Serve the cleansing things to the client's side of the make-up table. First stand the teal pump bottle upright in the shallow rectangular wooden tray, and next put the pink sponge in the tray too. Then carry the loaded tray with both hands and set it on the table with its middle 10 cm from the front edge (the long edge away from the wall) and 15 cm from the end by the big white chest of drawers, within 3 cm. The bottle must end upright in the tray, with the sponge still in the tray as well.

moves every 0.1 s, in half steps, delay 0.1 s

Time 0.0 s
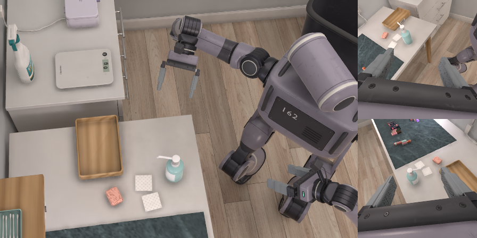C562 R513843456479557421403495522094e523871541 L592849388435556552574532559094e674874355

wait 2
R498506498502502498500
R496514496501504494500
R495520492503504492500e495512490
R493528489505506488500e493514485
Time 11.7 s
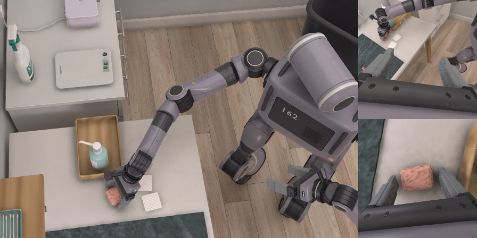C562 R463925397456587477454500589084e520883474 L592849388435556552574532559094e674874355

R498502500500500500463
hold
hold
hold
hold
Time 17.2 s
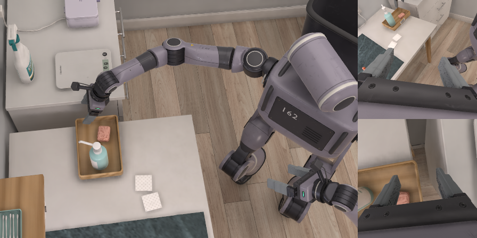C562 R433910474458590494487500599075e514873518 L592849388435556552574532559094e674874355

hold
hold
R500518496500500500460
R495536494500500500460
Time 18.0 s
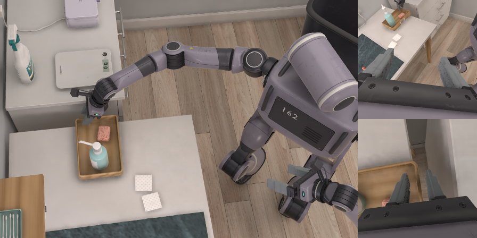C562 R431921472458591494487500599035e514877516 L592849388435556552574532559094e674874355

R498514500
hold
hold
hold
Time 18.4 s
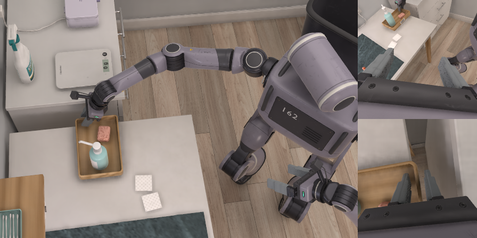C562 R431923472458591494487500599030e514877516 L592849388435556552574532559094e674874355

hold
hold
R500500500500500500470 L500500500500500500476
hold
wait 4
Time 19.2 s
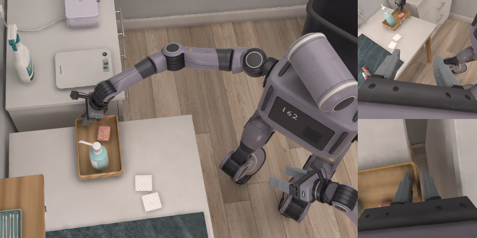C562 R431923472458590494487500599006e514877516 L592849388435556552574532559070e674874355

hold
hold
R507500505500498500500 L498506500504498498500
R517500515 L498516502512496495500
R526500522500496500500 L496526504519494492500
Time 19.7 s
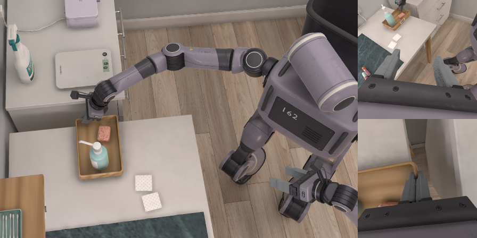C562 R432923473458590494487500599006e515877519 L592850388435556552574529560070e675875355

R532500523 L495534507525492490500
R536500521500496500500 L493542507529490487500
R540502519 L493544507531488487500
R548502516 L493544507531488487500
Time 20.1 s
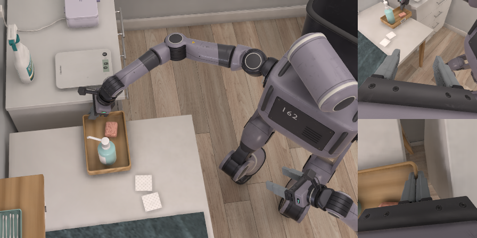C562 R439923478458590493485500599006e518874530 L591858390436550559571510569070e677883356

R558502515500498498500 L493544507531488485500
R564502514 L493544507531488485500
R567502512 L493542507531488487500
R569502510 L493542507531490487500
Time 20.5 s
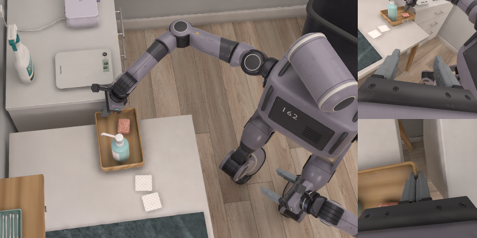C562 R452923481457590493485500599006e523867541 L589868391435542564564485575070e681892359

R569502510 L492544505531490487500
R569502512 L490544505531488487500
R569502512 L490542505531488487500
R569502512500498496500 L492542505531488485500
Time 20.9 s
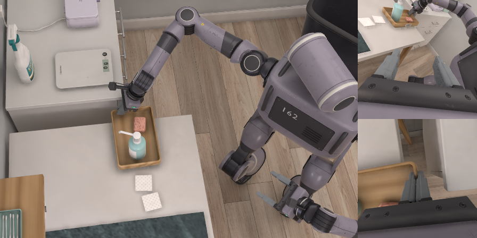C562 R467923484457590493485500599006e528859548 L587878393434533567555461574070e684900362

R567502510 L492544505531488485500
R569502508500496496500 L492544505531490487500
R569502504500492496500e522478518 L492542505531490487500
R566502494500488496500e518488516 L490542505531488487500
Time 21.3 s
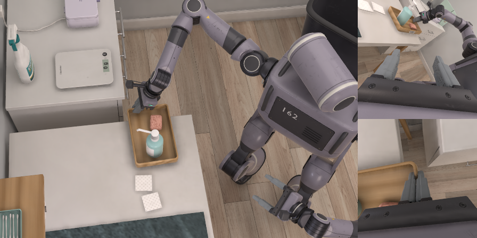C562 R482923485457590492482500598006e533852553 L586887394431524569543438565070e688907366

R562502478500482496500 L490544505531488487500
R551502459500478496500 L490544503531488487500
R535502445500476496500 L490542503531488485500
R524502434500476496500 L490544503531488485500
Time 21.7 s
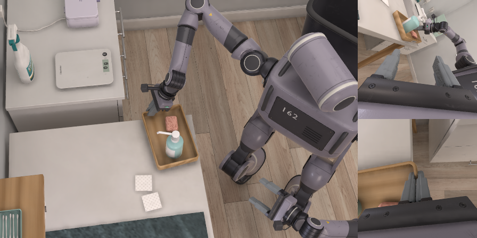C562 R494923479458590487469500595006e532854553 L584897395427515567530420552070e691913371

R516502428500478498500 L492544503531488487500
R510502429500480498500 L492544503531488487500
R506502429500482498500 L490544503531490487500
R506502429498484498500 L486544505531490487500
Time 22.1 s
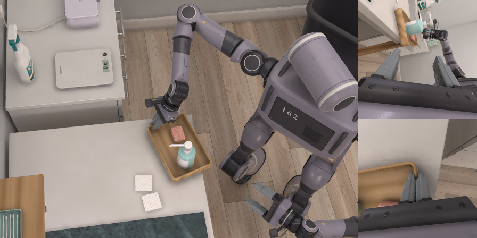C562 R497923464461590481455499589006e524864544 L582906396423508563517407533070e693918377

R506502429498486498500 L484542505531488485500
R506502429498486498500 L485538507531488485500
R506502431498486498500 L481534508531488487500
R505502441498488498500 L469534515525490490500
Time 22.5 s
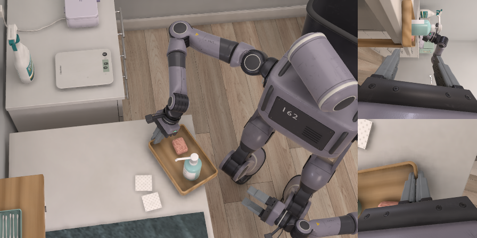C562 R498923449464591477445499583006e519874532 L578916397418502557505401510070e693923382

R503502449498490500500 L454538526515494493500
R502502460498492500500 L449532531508498497500
R501502468498494500500 L456520528
R500502480 L471508517
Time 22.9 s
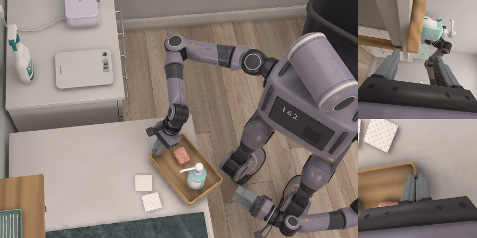C562 R499923438466591474439499579006e517879524 L569922403416499554500400499070e685926387

R499502490
L498500502
hold
hold
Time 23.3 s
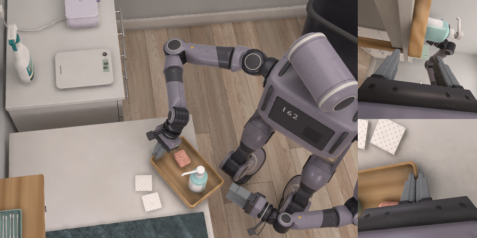C562 R500923437467591474438500578006e516880523 L566923405416500554500400500070e684926387

L489504515500498500490
L479508532500496500500
L467506535500496500500
L461502532e465506515
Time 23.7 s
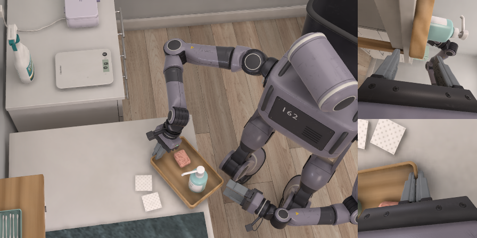C562 R500923437467591474438500578006e516880523 L562924410415500553500400500070e681928389

L466502523e467504513
L475502516e476500506
L487500507e488500501
L496500500e496500500
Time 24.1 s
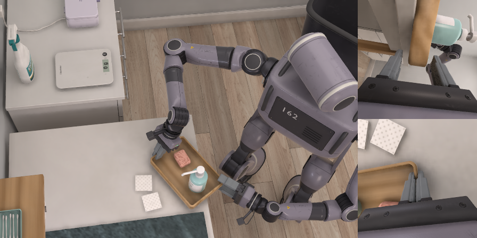C562 R500923437467591474438500578006e516880523 L556924414415500552500400500060e675928391

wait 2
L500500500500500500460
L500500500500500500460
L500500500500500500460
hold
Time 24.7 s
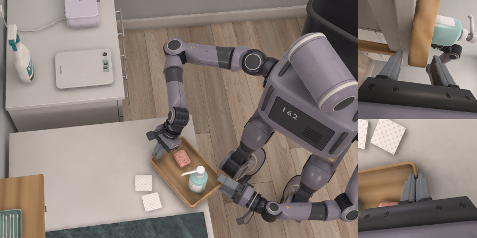C562 R500923437467591474438500578006e516880523 L556924414415500552500400500036e675928391

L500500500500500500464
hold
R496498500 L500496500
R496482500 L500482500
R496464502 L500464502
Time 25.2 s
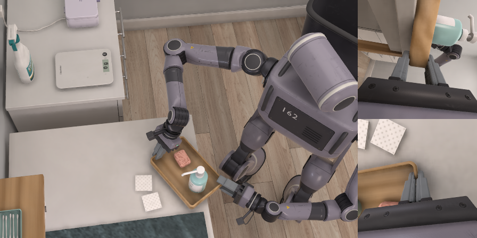C562 R500923436467591474438500578006e516880523 L556924414415500552500400500034e675928390

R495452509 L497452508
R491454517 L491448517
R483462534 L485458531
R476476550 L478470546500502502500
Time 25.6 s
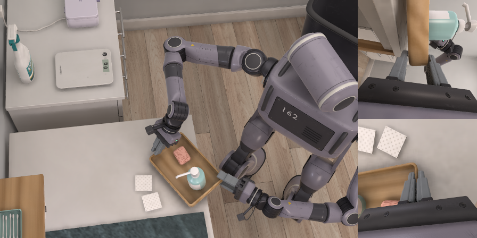C562 R498913439466590473438500579007e517875526 L555914416415501552499400500042e673924385

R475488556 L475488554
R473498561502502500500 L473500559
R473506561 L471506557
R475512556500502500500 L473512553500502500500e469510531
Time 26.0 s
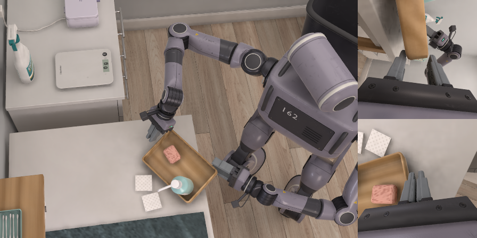C562 R493911452466591474439500579000e521867539 L549912429415500553500400500045e665923387

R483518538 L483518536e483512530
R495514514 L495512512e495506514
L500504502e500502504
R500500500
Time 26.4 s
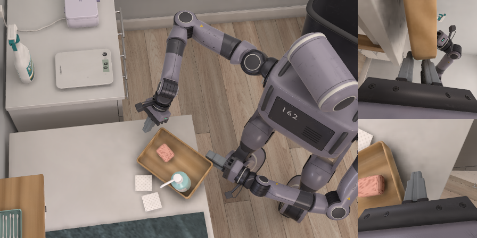C562 R490914459466591474439500580000e524864543 L546915435416500554500400500000e663925391

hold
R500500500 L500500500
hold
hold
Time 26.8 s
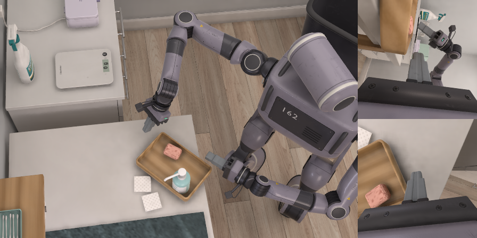C562 R490914459466590474439500580000e524864543 L547915435416500554500400500000e663925391

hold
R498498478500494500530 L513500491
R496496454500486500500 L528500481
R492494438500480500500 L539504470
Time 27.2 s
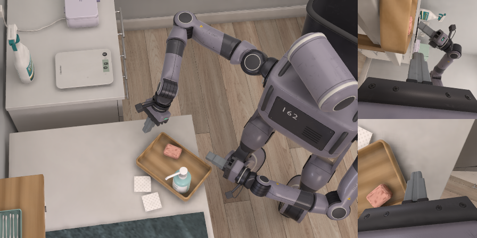C562 R489913455467591473437500577000e522867539 L549915434416501554500400500000e666925390

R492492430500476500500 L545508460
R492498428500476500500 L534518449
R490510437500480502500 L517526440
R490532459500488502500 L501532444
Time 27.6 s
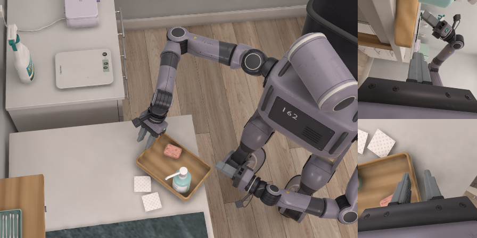C562 R488913441473591468424500565030e517876526 L556917424416501554499400500000e675926388

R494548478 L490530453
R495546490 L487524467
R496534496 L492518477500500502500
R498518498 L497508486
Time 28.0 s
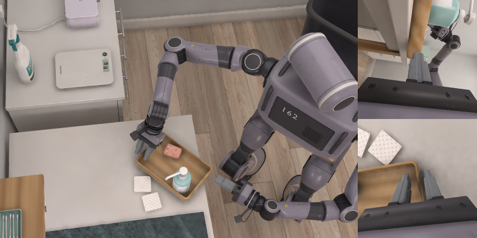C562 R486922436473591467422500563030e517879524 L555923414416500554500400500000e673927391

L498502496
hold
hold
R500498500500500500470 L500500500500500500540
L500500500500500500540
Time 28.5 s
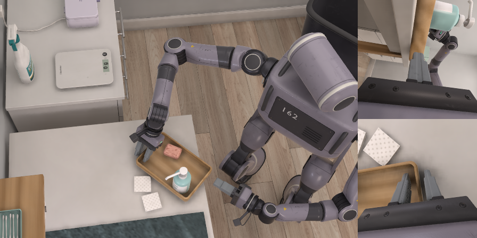C562 R486923436473591467422500563030e517880524 L554924413416500554501400500000e672927391

L500500500500500500540
L500500500500500500540
L500500500500500500540
L500500500500500500540
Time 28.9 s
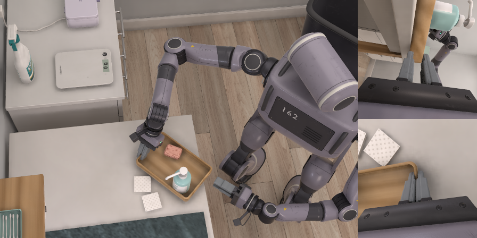C562 R486923436473591467422500563005e517879524 L554924413416500554501400500040e672927391

L500500500500500500520
hold
R502502500
R508502501500502500500
R516502503500506498500
